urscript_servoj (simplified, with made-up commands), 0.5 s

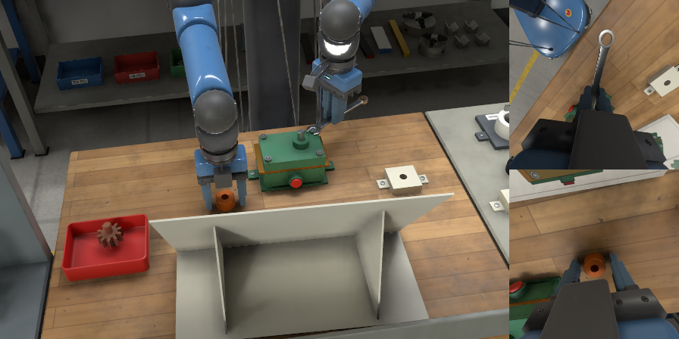R joints -10 28 58 0 -86 4, 589 -123 16, 0 0 -100, 11 -99 0, 56. L joints -17 2 107 0 -110 145, 425 110 87, -1 0 -100, 79 61 0, 13. Torso joints 818. Base. Camera 1353 -45 839, -72 -1 -70, 2 100 -4
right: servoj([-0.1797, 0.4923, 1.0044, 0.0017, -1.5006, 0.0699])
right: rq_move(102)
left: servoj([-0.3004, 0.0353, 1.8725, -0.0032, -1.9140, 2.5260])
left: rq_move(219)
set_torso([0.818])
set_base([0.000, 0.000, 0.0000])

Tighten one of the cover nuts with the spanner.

right: servoj([-0.1796, 0.4927, 0.9989, 0.0018, -1.4941, 0.0697])
left: servoj([-0.2586, 0.0728, 1.8305, -0.0018, -1.9013, 2.1417])
left: rq_move(254)
set_base([0.000, 0.000, -0.0005])
